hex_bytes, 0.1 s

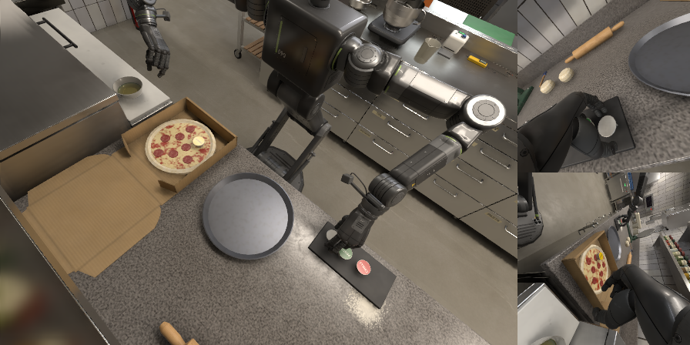R -303 602 766, -31 85 -42, 80 0 -59, 21, tips 15 22 124, 15 72 125, 6 43 75, -10 40 66, -21 39 60. L 328 729 225, -9 100 5, 52 0 85, 57, tips 15 -11 124, 23 -83 126, 7 -82 126, -10 -40 67, -21 -39 60. Base. Camera 765, 10 85 52, 99 -12 0

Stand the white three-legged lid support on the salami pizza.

800800800800800800C808008008008008008008008008008008008008008008008008008008008008008CB80080080080080F800800800800800800800800800800800800800
